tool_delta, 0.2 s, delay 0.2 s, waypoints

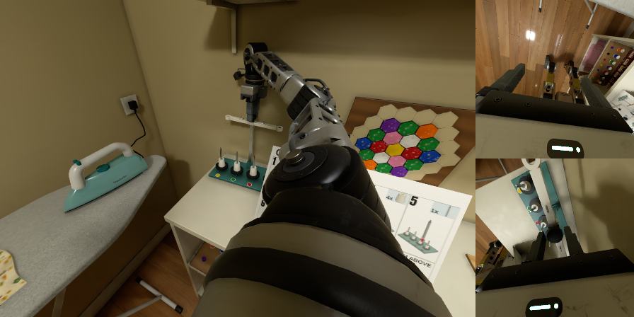R 58 266 657, 0 100 0, 53 0 85, 37. L -334 225 -98, 0 100 0, 41 0 91, 110. Base. Head -66 35. Camera 536, 0 58 81, 100 0 0

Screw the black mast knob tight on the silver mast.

R500500500500500460500 L500500500 B500500500 E501500
